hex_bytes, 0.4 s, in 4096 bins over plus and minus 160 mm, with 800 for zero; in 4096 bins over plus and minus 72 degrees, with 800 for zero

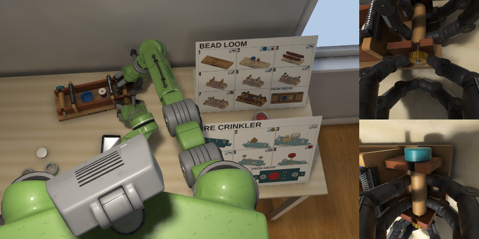R -213 1422 700, -49 87 -11, 84 50 21, 15, tips 18 -16 145, 18 16 146, -18 16 145, -18 -16 145. L -198 1434 628, -33 73 60, 94 24 23, 20, tips 19 16 146, 18 -20 147, -18 -5 141, -18 5 141. Base. Camera 1469, 0 93 37, 100 0 0

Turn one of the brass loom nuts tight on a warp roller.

7FE7F77ED800800800FF080080080080080080080080080080080080080080080082B80081EF468058888497FA73C8828007A1846800860849800800800
